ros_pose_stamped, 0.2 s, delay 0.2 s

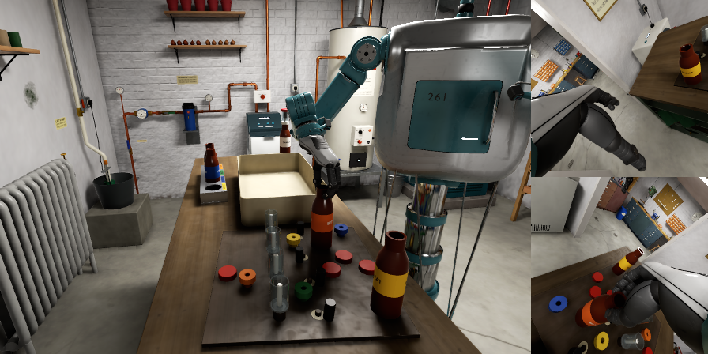R 372 -290 166, 0 0 -100, 72 70 0, 28, tips 15 24 124, 24 66 126, 6 68 125. L 436 129 260, 0 0 -100, -100 0 0, 96, tips 15 12 123, 21 -106 124, 4 -106 125. Base. Camera 1066 -166 453, -87 -35 -34, -37 93 -1
right_pose: {position: {x: 0.3717, y: -0.2901, z: 0.1659}, orientation: {x: 0.390, y: 0.921, z: -0.001, w: 0.001}}
right_gripper: {position: 0.0282}
right_thumb: {thumb_x: 0.0153, thumb_y: 0.0240, thumb_z: 0.1242}
right_index: {index_x: 0.0240, index_y: 0.0661, index_z: 0.1256}
right_middle: {middle_x: 0.0065, middle_y: 0.0684, middle_z: 0.1249}
left_pose: {position: {x: 0.4363, y: 0.1294, z: 0.2599}, orientation: {x: -0.707, y: 0.707, z: 0.000, w: 0.000}}
left_gripper: {position: 0.0960}
left_thumb: {thumb_x: 0.0152, thumb_y: 0.0120, thumb_z: 0.1231}
left_index: {index_x: 0.0212, index_y: -0.1057, index_z: 0.1242}
left_middle: {middle_x: 0.0041, middle_y: -0.1062, middle_z: 0.1253}
base: {forward: 0.0000, left: 0.0000, turn_left: 0.000}

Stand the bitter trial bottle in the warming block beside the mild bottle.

right_pose: {position: {x: 0.3716, y: -0.2909, z: 0.1921}, orientation: {x: 0.398, y: 0.917, z: -0.001, w: 0.000}}
right_gripper: {position: 0.0122}
right_thumb: {thumb_x: 0.0156, thumb_y: 0.0340, thumb_z: 0.1223}
right_index: {index_x: 0.0236, index_y: 0.0620, index_z: 0.1241}
right_middle: {middle_x: 0.0065, middle_y: 0.0635, middle_z: 0.1236}
left_pose: {position: {x: 0.4364, y: 0.1293, z: 0.2600}, orientation: {x: -0.707, y: 0.707, z: 0.000, w: 0.000}}
base: {forward: 0.0000, left: 0.0001, turn_left: 0.000}
